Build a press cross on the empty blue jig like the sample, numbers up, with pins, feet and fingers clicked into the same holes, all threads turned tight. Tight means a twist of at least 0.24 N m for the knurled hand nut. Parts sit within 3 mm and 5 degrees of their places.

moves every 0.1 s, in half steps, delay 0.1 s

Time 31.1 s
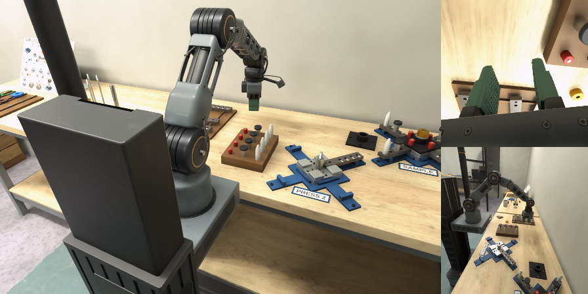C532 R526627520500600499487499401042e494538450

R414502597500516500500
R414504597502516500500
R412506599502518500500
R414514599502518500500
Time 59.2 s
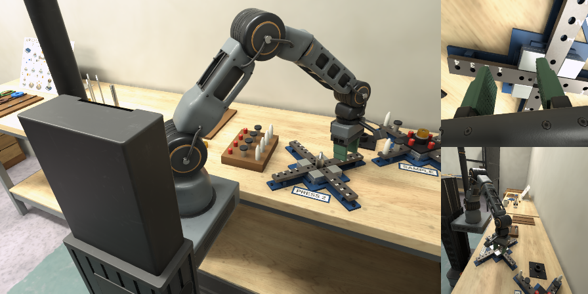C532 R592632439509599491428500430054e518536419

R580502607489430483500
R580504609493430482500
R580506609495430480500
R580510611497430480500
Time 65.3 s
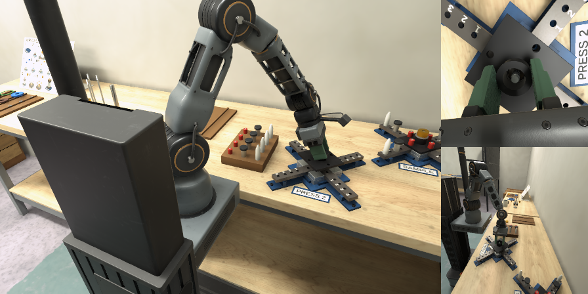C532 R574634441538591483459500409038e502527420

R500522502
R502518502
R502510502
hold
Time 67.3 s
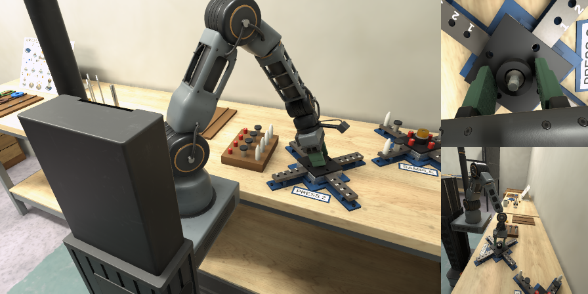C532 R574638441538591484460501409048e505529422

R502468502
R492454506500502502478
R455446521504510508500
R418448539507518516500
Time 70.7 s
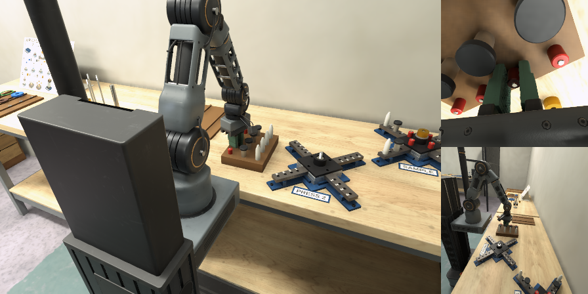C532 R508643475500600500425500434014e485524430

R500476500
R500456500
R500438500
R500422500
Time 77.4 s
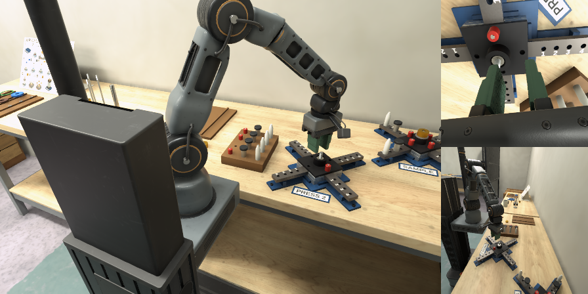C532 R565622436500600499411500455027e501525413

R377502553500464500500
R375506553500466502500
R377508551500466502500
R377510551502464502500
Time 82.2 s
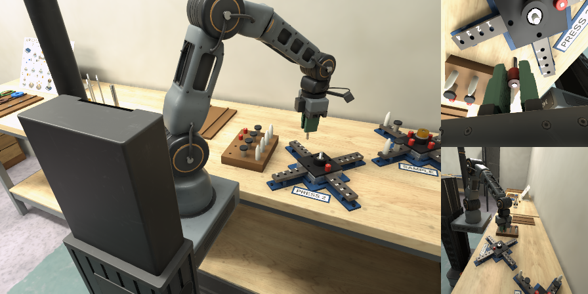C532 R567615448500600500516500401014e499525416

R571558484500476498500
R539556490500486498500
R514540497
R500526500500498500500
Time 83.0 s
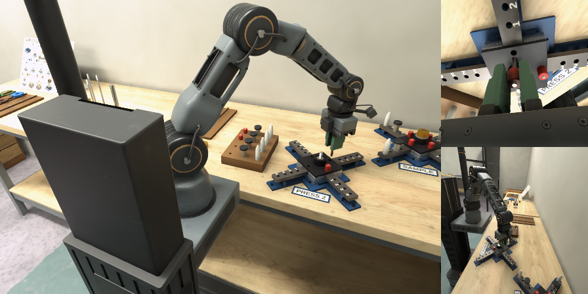C532 R583629444501600500533500405014e514534419

R500508500
R500504500
R500502500
hold
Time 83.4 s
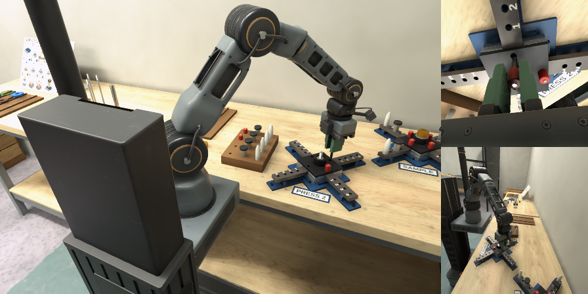C532 R583631444501600500533500405014e515534420

hold
hold
R500504502
R498508502500502498500
R498512500
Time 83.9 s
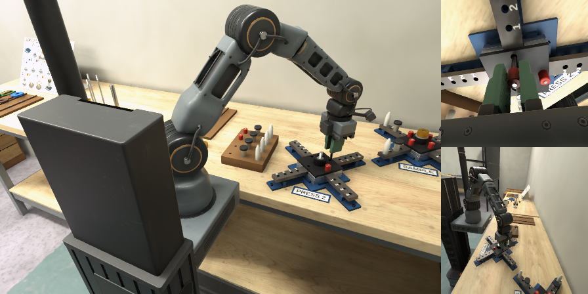C532 R583632444501600500532500405014e516534420

R500512500
R500512500
R500510500
hold
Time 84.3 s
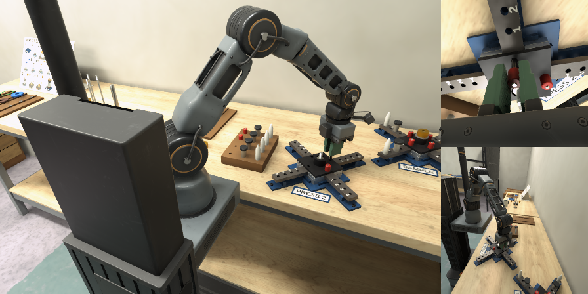C532 R583634444502600500532499405014e516535420

hold
hold
R500506500
R500514500
R500520500
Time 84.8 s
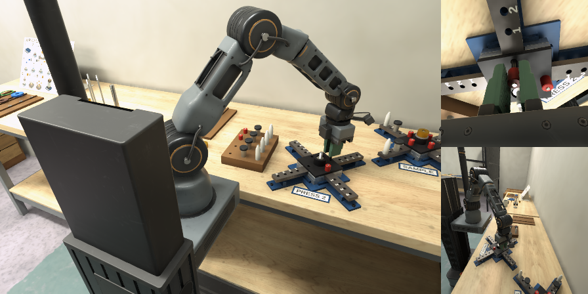C532 R583635444502600500532499405014e517535420

R500524500
R500526500
R500526500
R500532500
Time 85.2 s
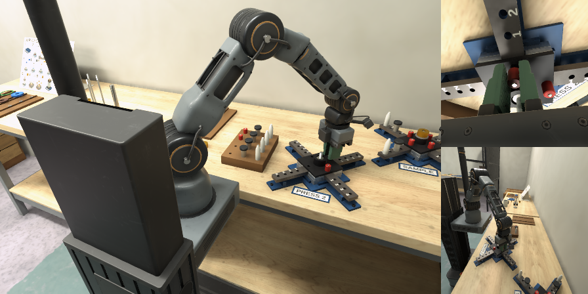C532 R583638444502600500532499405014e518536421

R500536500
hold
hold
hold
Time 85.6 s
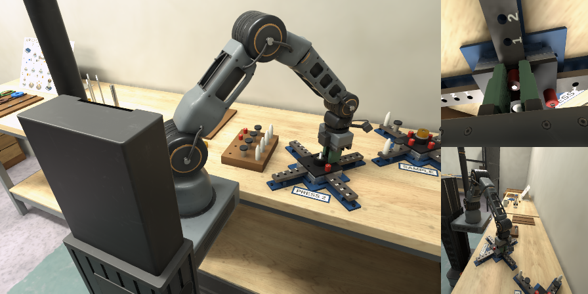C532 R583641444502600500532500405014e519538421

R498506500
R498502500498500502510
R498500500
hold
hold
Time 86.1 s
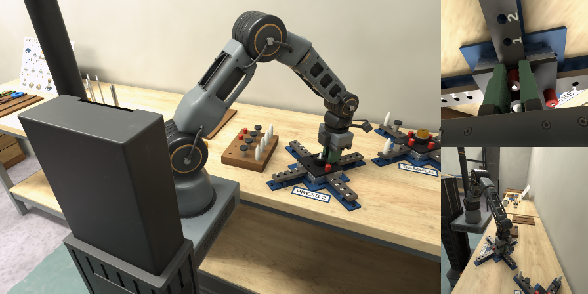C532 R583641444502600500532499405014e519538421

hold
hold
R500498500
R500486500
R500470500
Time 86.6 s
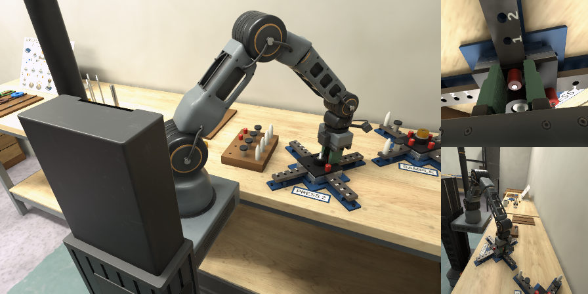C532 R583641444501600499532499405024e519538421

R500446500
R494430504500500500503
R461430524
R421442545
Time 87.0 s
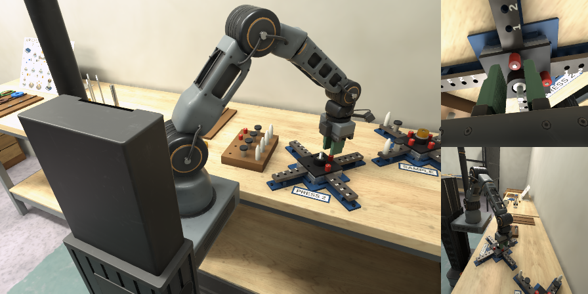C532 R582630444502600499532499405024e514534420

R398466560
R388488565
R386502569
R384504569
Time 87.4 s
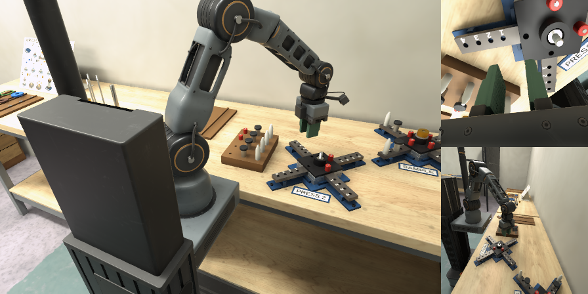C532 R566622454502600499532499405027e500526420

R384506567
R386508567
R386512569500500504500
R388516567
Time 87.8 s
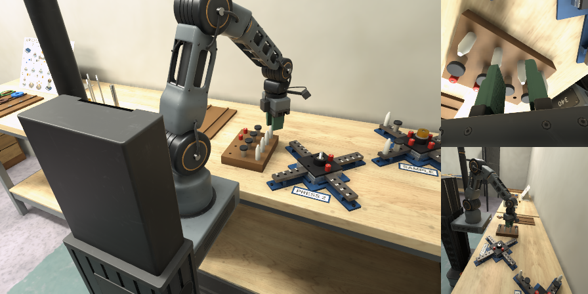C532 R538623471502600499532499405027e489523422

R400524560
R417532549
R446534531
R473530516
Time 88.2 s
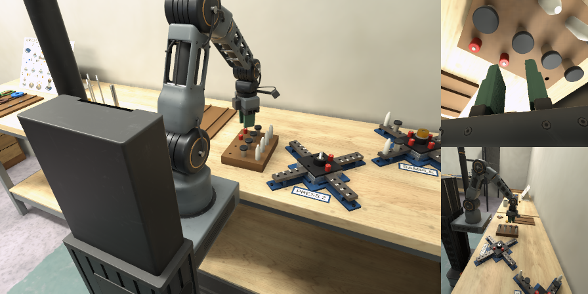C532 R518627483501600499532499405027e484523427

R492518506
R498508502
hold
hold
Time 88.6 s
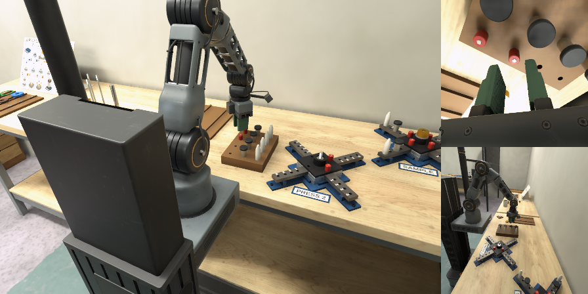C532 R513632487500600499532499405027e484524430

R500512500
R500524500502500500500
R500538500
R500546500
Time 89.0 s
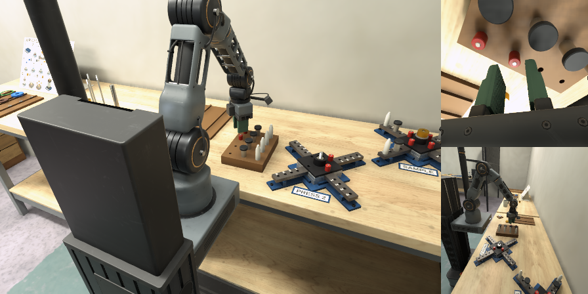C532 R513634487500600500532500405027e485525432

R500538500
R500524500500498500481
R500512500
R500506500500500500500
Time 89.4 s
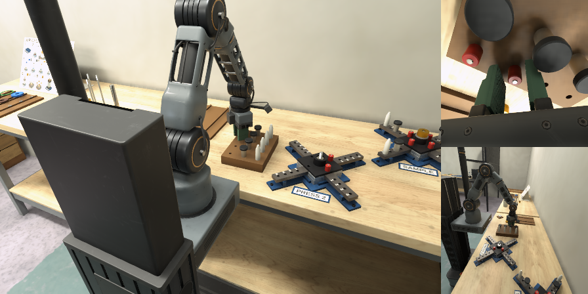C532 R513642487500600500532500405027e488528436

hold
hold
hold
hold
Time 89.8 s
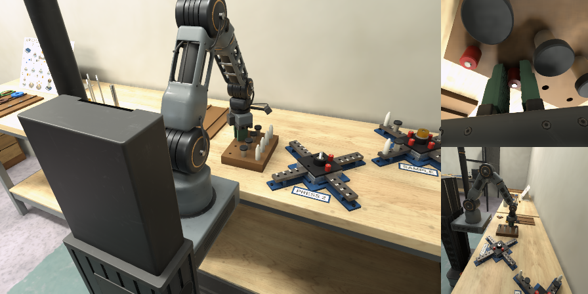C532 R513643487500600500532500405016e488528437

hold
R500498500500500500494
hold
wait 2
R500490500
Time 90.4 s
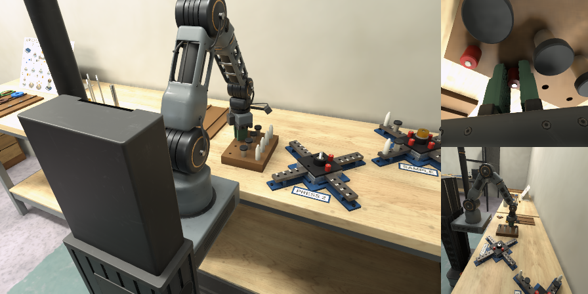C532 R513643487500600500532500405014e488528437

R500476500
R500456500
R500438500
R500422500
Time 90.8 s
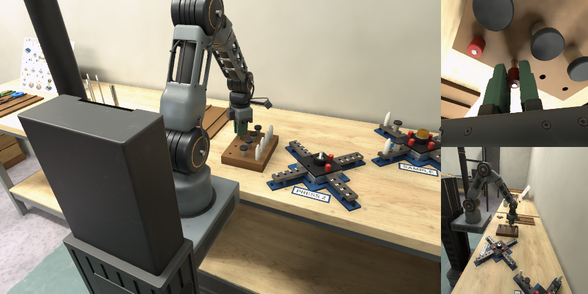C532 R513636487500600500532500405014e486526434

R504414494
R530426472
R559446445
R576472426
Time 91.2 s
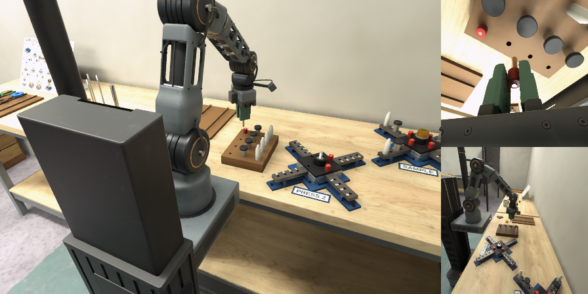C532 R517619483500600500533500405014e482522423

R583492421
R587506419
R587512417
R587514417
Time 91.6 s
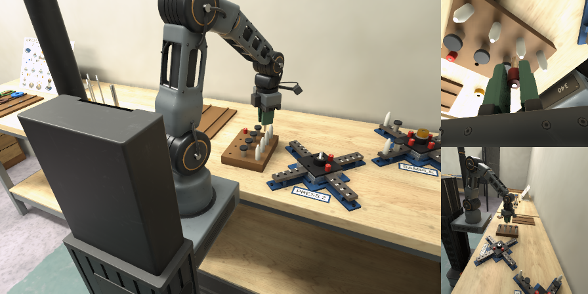C532 R535617465500600500532500405014e483520416

R587514419
R587518419
R583524421
R570530434
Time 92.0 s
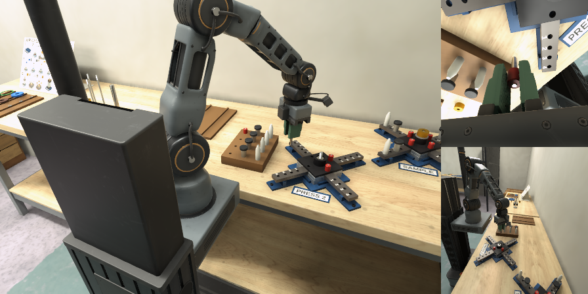C532 R553620447500600500532500405014e490522415

R555534449
R534534468
R517530483
R506522494
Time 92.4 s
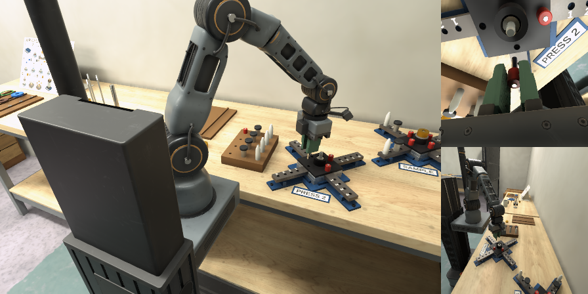C532 R563627438500600500532500405014e499525414

R502516500
R500512500
R498508500
R500506500
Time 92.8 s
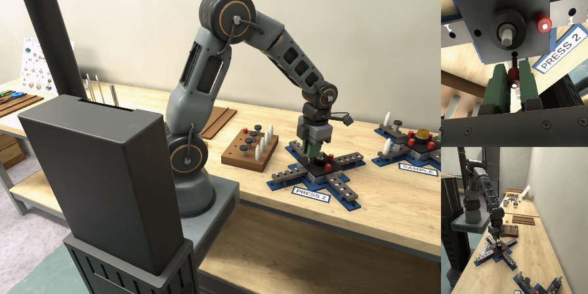C532 R564631437500600500532499405014e502526415

hold
hold
hold
R500506500
R500514500502500498500
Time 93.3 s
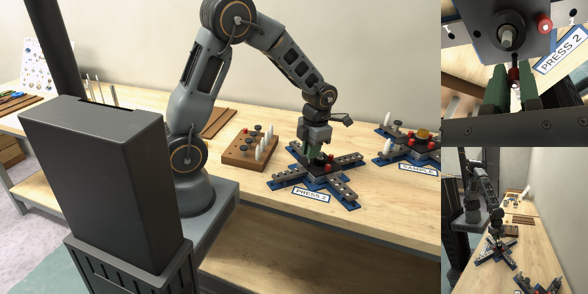C532 R564631437500600500532500405014e502526415

R500516500
R498514500
hold
R500502500
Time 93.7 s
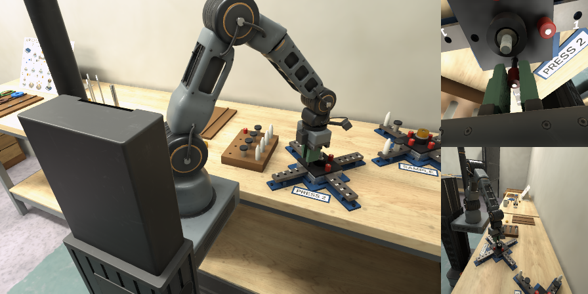C532 R564634437501600501532500405014e504527415

hold
hold
R500508500
R500514500
R500518500
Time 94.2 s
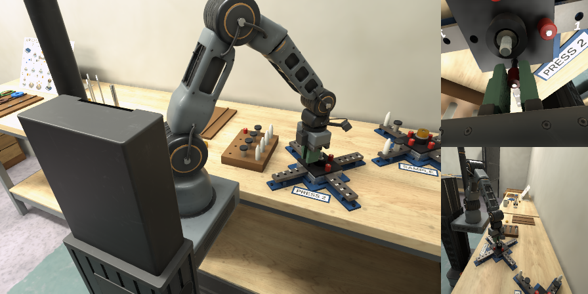C532 R564635437501600501532500405014e504527416

R500522500
R500526500
R500524500
R500530500
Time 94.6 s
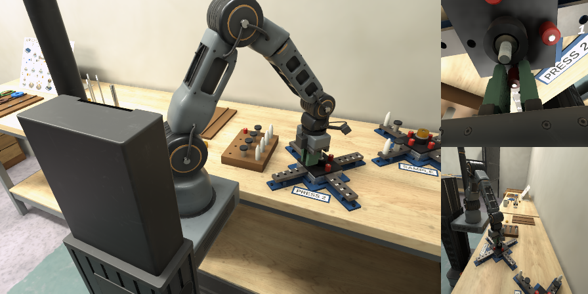C532 R564638437501600501532500405014e506528416

R500532500
R498528500
hold
hold
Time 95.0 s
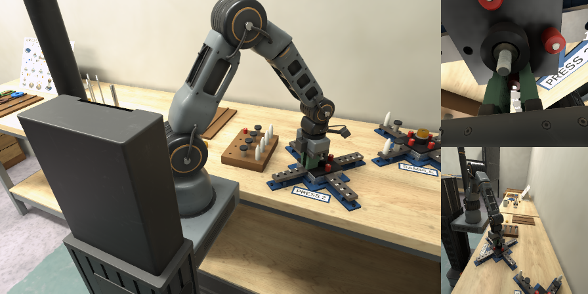C532 R564641437502600501532500405014e508529417

R498506500
R498502500500500502510
R498500500
hold
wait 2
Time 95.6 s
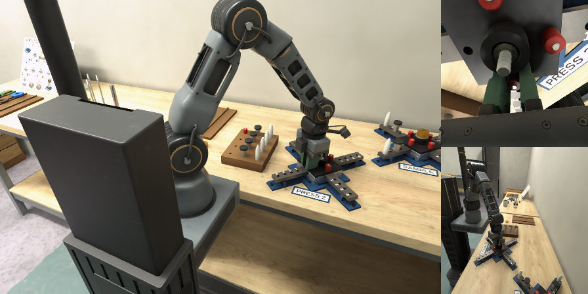C532 R564641437501600501532500405014e508529417

hold
R500498500
R500492500
R500482500
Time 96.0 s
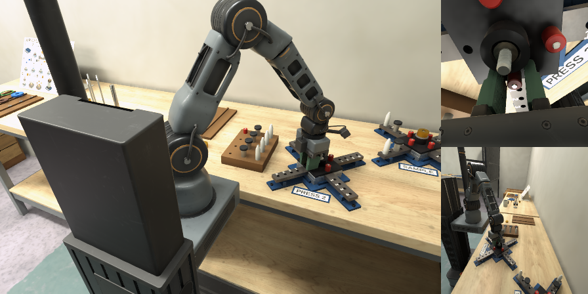C532 R564641437501600501532500405024e508529417

R500466500
R496454506500502500503
R474446533500514500500
R450446563498528500500
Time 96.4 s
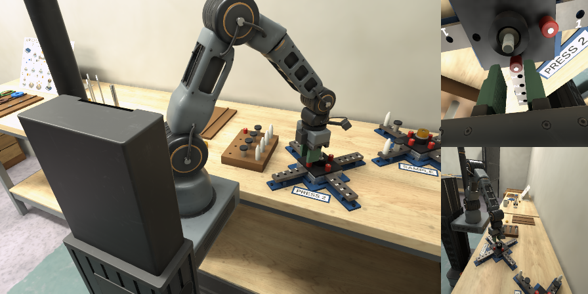C532 R563633439501600501531500405026e504527416

R433462586498534500500
R428480594500536500500
R426492598500536502500
R422496600500536502500
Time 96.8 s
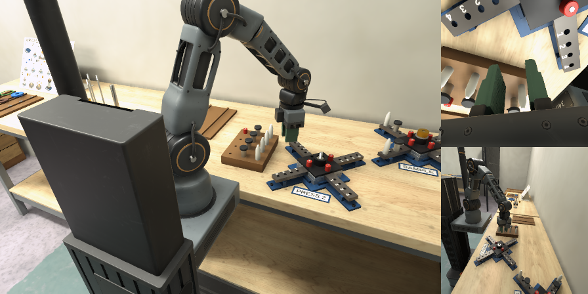C532 R551626455502600500509500400027e493523418

R422498602502536502500
R424500600502534500500
R424504600500534500500
R426510598500534502500
